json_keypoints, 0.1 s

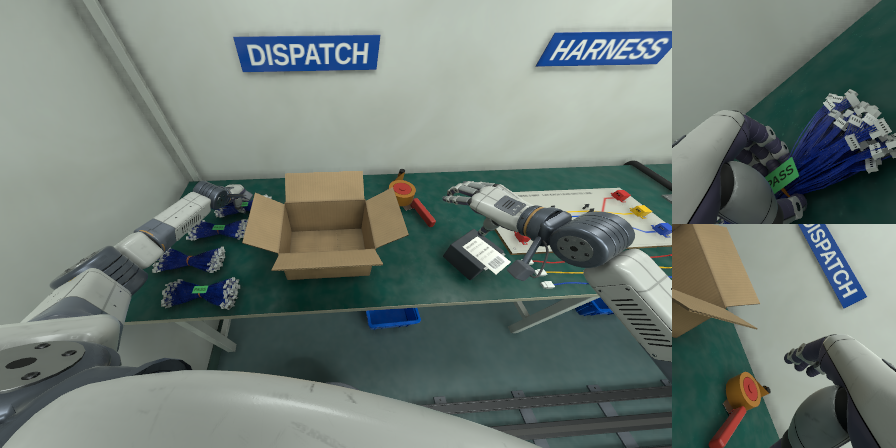R 550 -228 256, 54 8 -84, 51 76 41, 96, tips 15 -12 123, 21 106 124, 4 106 125, -13 107 122, -28 104 102. L 673 490 27, 14 3 -99, -97 -21 -14, 27, tips 16 -25 124, 21 -67 125, 4 -66 125, -13 -72 122, -28 -71 109. Base. Camera 127 15 663, 63 12 -77, 19 -98 0
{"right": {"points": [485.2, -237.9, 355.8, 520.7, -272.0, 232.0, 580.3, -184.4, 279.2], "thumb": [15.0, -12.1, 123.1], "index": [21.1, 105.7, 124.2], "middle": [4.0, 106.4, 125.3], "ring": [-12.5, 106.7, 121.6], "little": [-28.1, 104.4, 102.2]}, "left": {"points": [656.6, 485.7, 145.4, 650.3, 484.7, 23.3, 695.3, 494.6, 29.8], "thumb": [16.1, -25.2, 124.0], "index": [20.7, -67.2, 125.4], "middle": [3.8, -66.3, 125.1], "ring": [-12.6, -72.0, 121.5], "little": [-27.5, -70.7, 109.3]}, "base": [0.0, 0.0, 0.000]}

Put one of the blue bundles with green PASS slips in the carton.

{"right": {"points": [484.4, -238.3, 356.2, 519.9, -272.4, 232.4, 579.5, -184.8, 279.7], "thumb": [14.9, -12.0, 123.1], "index": [21.1, 105.6, 124.3], "ring": [-12.6, 106.7, 121.6]}, "left": {"points": [655.1, 483.6, 189.0, 655.0, 482.5, 68.0, 685.3, 489.5, 71.9], "thumb": [19.0, -60.7, 109.0], "index": [19.9, -45.6, 118.2], "middle": [4.2, -55.4, 121.0], "ring": [-12.5, -67.9, 120.6], "little": [-27.7, -68.2, 109.3]}, "base": [0.1, -0.2, 0.000]}
